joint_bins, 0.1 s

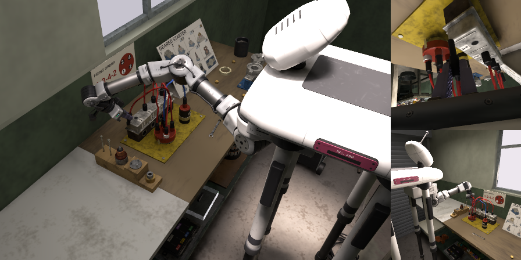R joints 22 106 -117 72 -82 108 -22, 798 -25 173, -26 -59 -76, 91 -42 3, 13. Torso joints 668. Base. Camera 30 824 1145, 34 -65 -68, -87 -49 4

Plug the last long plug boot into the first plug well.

118 124 118 109 122 134 112 0 128 128 128 128
